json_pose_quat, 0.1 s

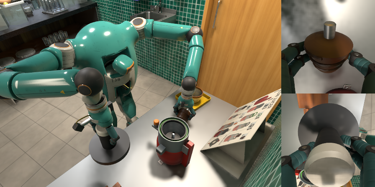R 476 -290 321, 0 1 -100, -99 -10 0, 43, tips 0 -30 145, 12 30 146, -12 30 146. L 451 194 40, -1 0 -100, 98 18 -1, 62, tips 0 40 145, 12 -42 147, -12 -36 147. Base. Camera 827 -401 802, -60 46 -65, 64 76 -6
{"right": {"position": [0.476, -0.290, 0.321], "rotation": [0.002, -0.742, 0.670, 0.002], "gripper": 0.043, "thumb": [0.000, -0.030, 0.145], "index": [0.012, 0.030, 0.146], "middle": [-0.012, 0.030, 0.146]}, "left": {"position": [0.451, 0.194, 0.040], "rotation": [0.003, -0.642, -0.767, 0.002], "gripper": 0.062, "thumb": [0.000, 0.040, 0.145], "index": [0.012, -0.042, 0.147], "middle": [-0.012, -0.036, 0.147]}, "base": [0.000, 0.000, 0.000]}

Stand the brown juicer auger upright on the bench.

{"right": {"position": [0.476, -0.290, 0.322], "gripper": 0.028, "thumb": [0.000, 0.003, 0.132], "index": [0.012, 0.001, 0.135], "middle": [-0.012, 0.003, 0.137]}, "left": {"position": [0.450, 0.194, 0.040], "gripper": 0.044, "thumb": [0.000, 0.016, 0.140], "index": [0.012, -0.023, 0.145], "middle": [-0.012, -0.015, 0.142]}}
